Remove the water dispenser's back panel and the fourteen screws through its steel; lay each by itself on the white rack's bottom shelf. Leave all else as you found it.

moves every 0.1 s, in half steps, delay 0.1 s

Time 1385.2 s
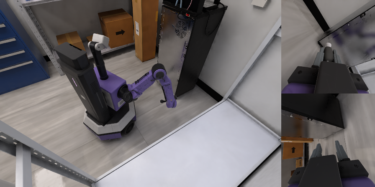C549 R570755465523550583539574445047e526649429 L504799560586505551535421449029e384755536

L506498505368492423500e505500496
L506498505367492421500e502502494
L505498506367492421500e502502497
L505498506367492421500e504502498
L505498506367492424500e504500498
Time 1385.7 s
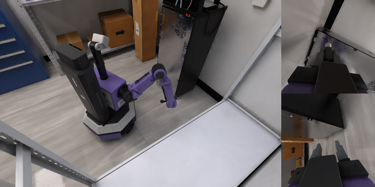C549 R570755465523550583539574445047e527649429 L504799560586505551485407533029e384756535

L506498505367492424500e504500498
L506498505367492424500e505500496
L506498505367492421500e505502496
L506498505367492421500e504500498
L506498505368492423500e506500499
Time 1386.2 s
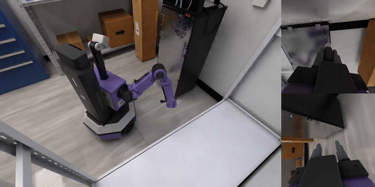C549 R570755465523550583539574445047e527649429 L504799560586504551451483585029e384756535

L506498505367494424500e504500498
L506498505375494427500e504500498
L500498503
L498498499460498476500
L497498498502500501500
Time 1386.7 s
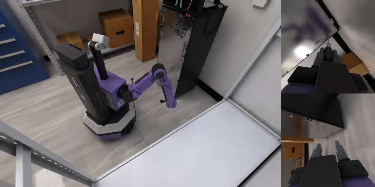C549 R570755465523550583539574445047e527649429 L504799560586504551459565564029e383757534

L498498499528502515500
L498500499560504533500
L500500500587506550500e499500502
L500500500608506563500
L500498500617508567500e498502499
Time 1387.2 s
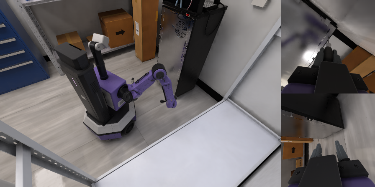C549 R570755465523550583539574445047e527649429 L504799560586504551451534580029e383756535

L500498500620508569500
L502498501620508569500
L500500500620506569500e502498501
L500500500620506569500
L500500500620506569500e500500500
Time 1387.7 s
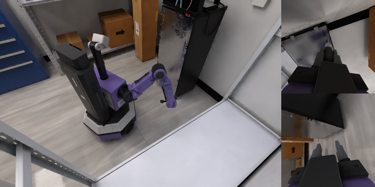C549 R570755465523550583539574445047e527649429 L504799560586504551458451576029e383756535

L500498500620506569500
L500498500620506569500e499500502
L500498500620508569500
L500498500622506570500e500500500
L500498500622506570500
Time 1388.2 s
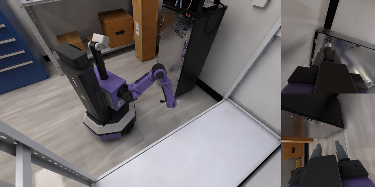C549 R570755465523550583539574445047e526649429 L504799560586505550504400504029e383756536

L500500500622506570500e501500498
L502500501620506569500
L502500501620506569500e500500500
L500498500620506569500
L500498500620506569500e502500501
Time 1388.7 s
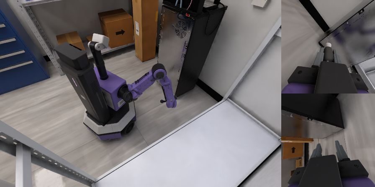C549 R570755465523550583539574445047e527649429 L504799560586505551544442432029e383755536

L500498500622506570500
L500498500622506570500e502498501
L500498500622506570500
L500498500620506569500e502498501
L502498501617506567500
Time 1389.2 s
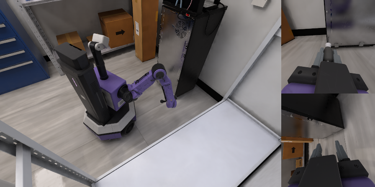C549 R570755465523550583539574445047e526649429 L504799560586505551547533418029e384755537

L503500502596506555500
L506500505570504540500
L506498505541502522500e505500496
hold
L503498502
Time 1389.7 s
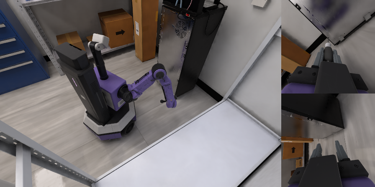C549 R570755465523550583539574445047e526649429 L504799561586505552526582449029e385754537

hold
hold
L505498504460498476500
L506498505421496453500e504500498
L506498505387494434500e502502497
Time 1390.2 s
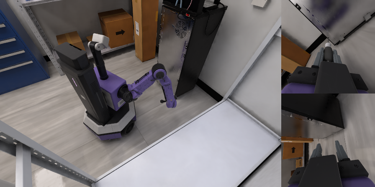C549 R570755465523550583539574445047e527649429 L504799561586505552529577444029e385754537

L506498505376494426500e501504496
L506498505370492424500e502504497
L506498505368492423500e502502497
L506496505367492421500e502502497
L506498505367492421500e502500497
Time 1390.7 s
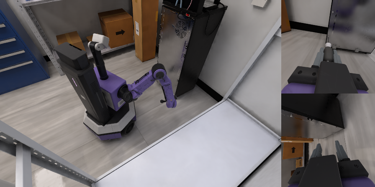C549 R570754465523550583539574445047e526649430 L504799560586505551551492415029e384755536

L506498505367492421500e502502497
L506498505367492421500e504502495
L506498505368492423500e504502495
L506498505368492423500e505502496
L506498505368492423500e504500498
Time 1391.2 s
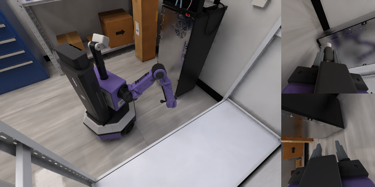C549 R570754465523550583539574445047e526649429 L504799560586505551526410464029e384756536

L506498505367492421500e504500498
L506498505367492421500e504500498
L506498505367492421500e504500498
L506498505368492423500e505502496
L505498506368492423500e502500497
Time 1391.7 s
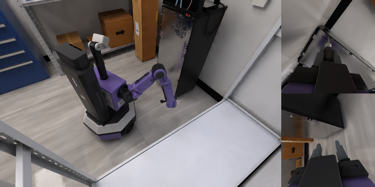C549 R570755465523550583539574445047e526649429 L504799560586504551476416548029e384756535

L505498506368492423500e502500497
L506498505366494423500e504500498
L506498505367492421500e504500498
L506498505367492421500e505500496
L506498505367492421500e504500498
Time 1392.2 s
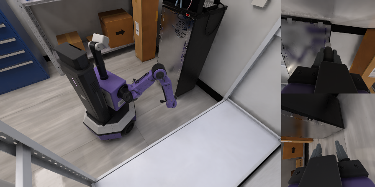C549 R570755465523550583539574445047e526649429 L504799560586504551449503586029e383756535

L505498506375494427500e502500497
L500498503415496451500
L497498500462498478500
L497498498502500501500
L498500499528500515500
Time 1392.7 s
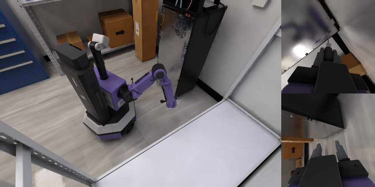C549 R570755465523550583539574445047e527649429 L504799560586504551459566563029e383757534

L498500499560502533500
L500500500587504550500e499500502
L500498500608506563500
L500498500616508569500e497500500
R499500502 L500498500620506569500
